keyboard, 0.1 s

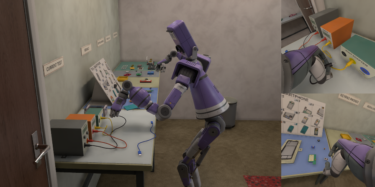R 167 565 2487, -16 95 -25, -85 0 53, 12, tips 17 28 107, 17 66 108, 6 43 74, -10 40 66. L -189 663 1653, -23 94 26, 36 -17 92, 2, tips 18 -34 106, 19 -57 108, 7 -45 65, -10 -43 57. Base. Camera 1667, -1 29 96, 100 2 0

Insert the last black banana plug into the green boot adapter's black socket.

R> x1 L> a8 f7 s2 q4 x2 thumb 0 -1 -1 index 0 1 -1
